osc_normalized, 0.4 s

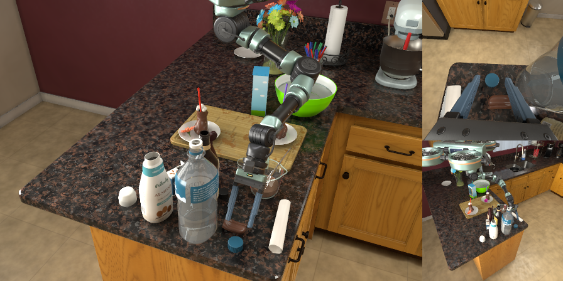R 574 -203 91, 41 -46 -79, -74 -67 0, 54. Camera 1292 -585 921, -76 31 -57, 38 92 0

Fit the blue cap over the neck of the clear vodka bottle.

[0.028, -0.035, -0.167, 0.000, 0.000, 0.000, -0.35]
